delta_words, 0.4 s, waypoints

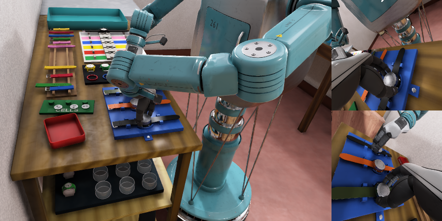R -72 459 785, 0 100 0, -32 0 -95, 40, tips 16 19 125, 24 74 125, 6 75 125. L -16 461 616, 0 100 0, -32 0 -95, 41, tips 15 -18 124, 23 -74 125, 6 -75 125. Base. Camera 1297, 6 57 82, 99 -11 0

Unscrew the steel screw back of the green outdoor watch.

R down 2 ccw 43 close 18t500519496i499490498m500492498 L down 1 ccw 43 close 19t501481496i499509498m500509498 B500500500
